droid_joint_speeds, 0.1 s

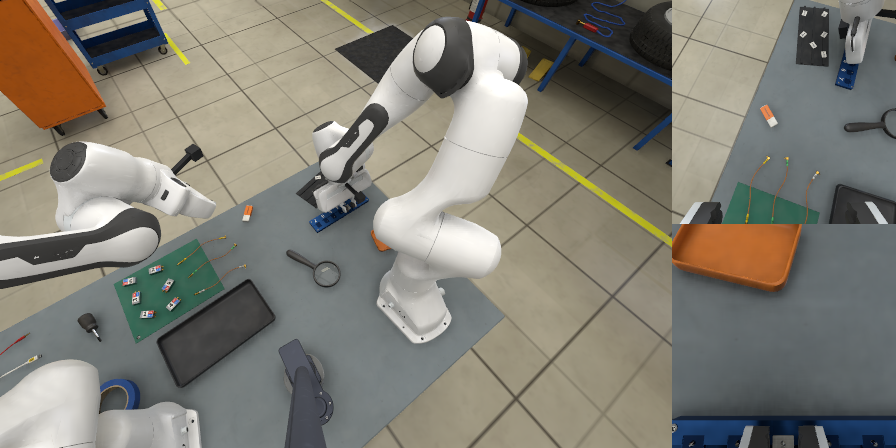R joints -55 32 48 145 -37 52 22, 385 -367 25, -50 -5 -87, -10 99 0, 18. L joints -74 29 107 147 -31 19 -189, 457 37 283, 20 -46 -87, -91 -42 1, 80. Camera -102 -34 897, 44 -26 -86, -50 -87 0

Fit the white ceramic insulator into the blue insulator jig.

[0.00, 0.00, 0.00, 0.00, 0.00, 0.00, 0.00, 0.65, 0.00, 0.00, 0.00, 0.00, 0.00, 0.00, 0.00, 0.00]
